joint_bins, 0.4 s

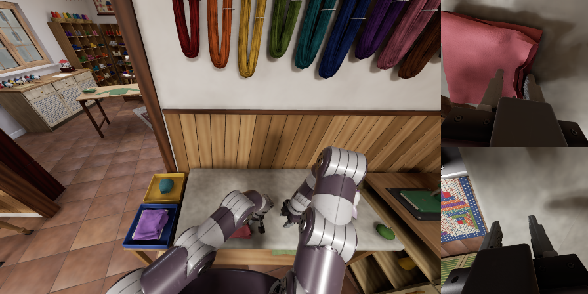R joints 26 53 -12 127 -157 -11 42, 389 -322 970, 4 5 -100, 100 0 4, 46. L joints -49 90 -21 72 -18 51 58, 423 -139 884, 7 27 -96, -5 -96 -27, 36. Torso joints 836. Base. Camera 41 8 1724, 78 0 -63, 0 -100 0

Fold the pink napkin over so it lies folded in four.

128 128 128 128 128 128 128 124 132 118 130 145 145 96 115 137 128 128 128 128
